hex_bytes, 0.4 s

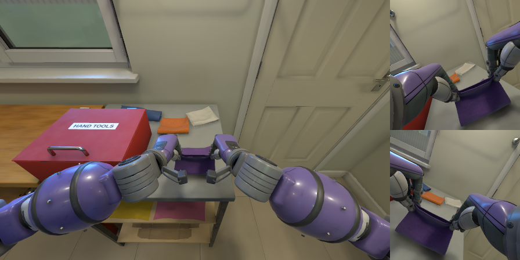R 61 393 315, -22 91 34, 0 -35 94, 0, tips 14 40 126, 21 52 126, 3 50 127, -12 47 122. L -54 392 313, 22 91 34, 0 35 -94, 0, tips 12 -39 126, 18 -52 126, 3 -51 126, -13 -47 122. Base. Head 0 42. Camera 1344, 0 67 74, 100 0 0

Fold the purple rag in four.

7CE92C8D3AEA8008ACFFF8008008008008008008008008008008008007CD6D58D25097FC753FFF800800800800800800800800800800800800800800800800800
